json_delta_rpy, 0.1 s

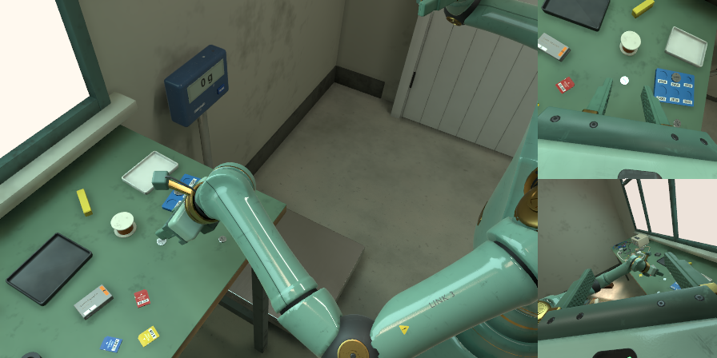R 432 44 449, 34 94 -7, 93 -35 -12, 110. L 661 387 89, 64 7 -77, 13 -99 1, 46. Camera 251 718 773, 34 -57 -75, -85 -52 1

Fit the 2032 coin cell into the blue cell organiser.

{"right": {"position": {"x": 0.0, "y": 0.1, "z": 0.0}}, "left": {"position": {"x": 2.7, "y": -0.2, "z": -5.8}, "rotation": {"roll": -0.2, "pitch": 0.4, "yaw": 0.0}}}
